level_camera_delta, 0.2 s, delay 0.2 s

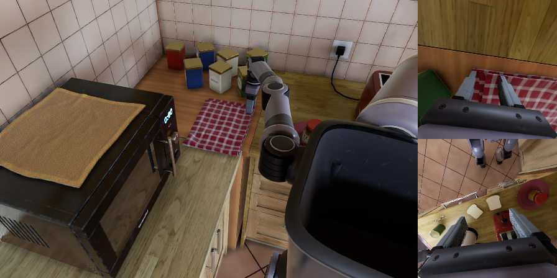R 640 443 617, 0 100 0, -90 0 44, 94. L 172 825 1058, -3 100 -5, -33 -6 -94, 50. Camera 844, -1 69 72, 100 2 0

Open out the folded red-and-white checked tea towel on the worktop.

L500505501500500500500
